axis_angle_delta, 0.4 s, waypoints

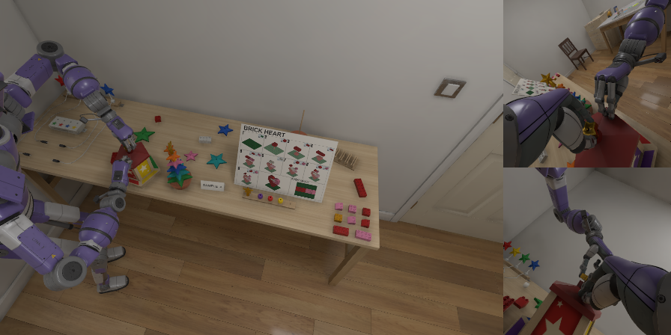R 382 71 890, 30 76 -57, 20 53 82, 0, tips 15 48 122, 24 51 126, 6 52 125, -10 42 58. L 403 127 932, 1 0 -100, -60 80 0, 19, tips 14 -28 124, 24 -63 126, 6 -62 125, -11 -43 55. Base. Camera 622 -831 1909, 21 55 -80, 94 -34 2

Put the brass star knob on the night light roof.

right position: 0.1 0.2 -0.6; rotation: -0.83 0.52 -0.19 0.4; thumb: 0.1 0.2 -0.1; index: -0.2 -0.4 -0.2; middle: 0.0 -0.4 -0.2; ring: 0.0 -0.1 0.3
left rotation: -0.52 0.85 0.01 0.6; gripper: 2.4; thumb: 0.0 0.3 0.0; index: -0.1 -0.3 0.0; middle: 0.0 -0.2 0.0; ring: 0.0 0.0 0.0
base: 0.0 0.0 0.0
